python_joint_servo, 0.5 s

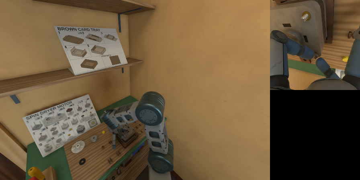R joints 29 -78 8 125 31 39 -32, 522 58 99, 35 -22 -91, 53 85 0, 12, tips 0 -16 128, 124 0 139, 0 15 128, -124 0 138. Torso joints 582. Base. Camera 23 128 729, 80 -33 -50, -38 -92 0
arm.servo_j([0.511, -1.355, 0.136, 2.179, 0.544, 0.675, -0.552])
arm.gripper.move(0.012)
arm.move_thumb(0.000, -0.016, 0.128)
arm.move_index(0.124, 0.000, 0.139)
arm.move_middle(0.000, 0.015, 0.128)
arm.move_ring(-0.124, 0.000, 0.138)
torso.move(0.582)
base.move(0.000, 0.000, 0.000)

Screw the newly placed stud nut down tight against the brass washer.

arm.servo_j([0.512, -1.353, 0.138, 2.175, 0.543, 0.679, -0.546])
arm.gripper.move(0.002)
arm.move_thumb(0.000, -0.011, 0.128)
arm.move_index(0.124, 0.000, 0.138)
arm.move_middle(0.000, 0.010, 0.128)
arm.move_ring(-0.123, 0.000, 0.139)
